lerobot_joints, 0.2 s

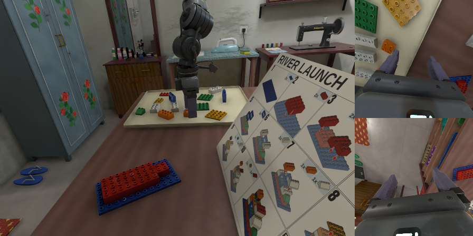R joints -22 4 -15 119 -15 -97 31, 280 -146 213, 0 0 -100, 0 100 0, 94. L joints -9 59 -39 91 -41 -32 -19, 227 413 67, 0 0 -100, 97 -25 0, 75. Torso joints 662. Base. Camera 809 172 351, -85 28 -45, 35 93 -9
{"right_j1.pos": -22.3, "right_j2.pos": 4.3, "right_j3.pos": -15.2, "right_j4.pos": 119.3, "right_j5.pos": -15.5, "right_j6.pos": -96.9, "right_j7.pos": 31.1, "right_grip.pos": 100, "left_j1.pos": -9.3, "left_j2.pos": 58.6, "left_j3.pos": -38.9, "left_j4.pos": 91.3, "left_j5.pos": -40.8, "left_j6.pos": -32.3, "left_j7.pos": -19.3, "left_grip.pos": 80, "t1.pos": 662.2, "forward.pos": 0.0, "left.pos": 0.0, "turn_left.pos": 0.0}

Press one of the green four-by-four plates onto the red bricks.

{"right_j1.pos": -22.3, "right_j2.pos": 4.4, "right_j3.pos": -15.3, "right_j4.pos": 119.3, "right_j5.pos": -15.5, "right_j6.pos": -96.9, "right_j7.pos": 31.2, "right_grip.pos": 100, "left_j1.pos": -15.0, "left_j2.pos": 63.8, "left_j3.pos": -39.9, "left_j4.pos": 92.0, "left_j5.pos": -34.0, "left_j6.pos": -27.2, "left_j7.pos": -24.2, "left_grip.pos": 80, "t1.pos": 662.2, "forward.pos": 0.1, "left.pos": 0.0, "turn_left.pos": 0.0}
